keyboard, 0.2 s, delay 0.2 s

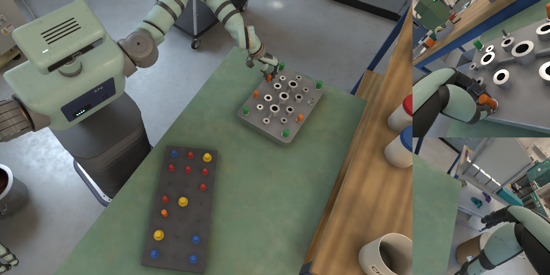R -375 573 114, 0 100 0, 51 0 -86, 81, tips 13 -10 103, 18 89 104, 3 90 105. L 251 854 784, 5 99 -12, -99 4 -12, 1, tips 12 -32 104, 19 -51 106, 5 -38 100. Base. Camera 908, 1 86 51, 100 -1 0

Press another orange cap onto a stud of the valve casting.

L> d1 r3 s1 z3 thumb -1 4 1 index 1 -4 1 middle 0 -1 0
